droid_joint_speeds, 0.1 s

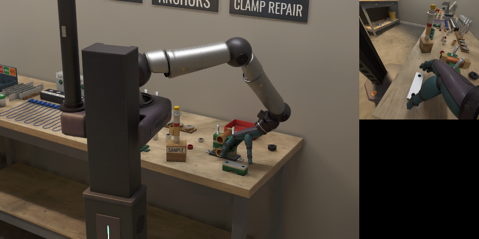R joints 55 84 16 58 1 82 -113, 369 -274 59, -49 12 -87, 23 97 0, 96, tips 15 -12 123, 21 105 124, 4 106 125, -12 107 121, -28 105 102. Torso joints 844. Base. Camera -1503 -717 969, 88 31 -37, 34 -94 0

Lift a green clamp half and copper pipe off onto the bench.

[0.02, -0.39, 0.06, 0.23, 0.05, 0.14, 0.10, 0.00, 0.000, 0.000, 0.000, 0.000, 0.000, 0.000, 0.000, 0.000, 0.000, 0.000, 0.000, 0.000, 0.000, 0.000, 0.000, 0.000, 0.000, 0.000, 0.00]
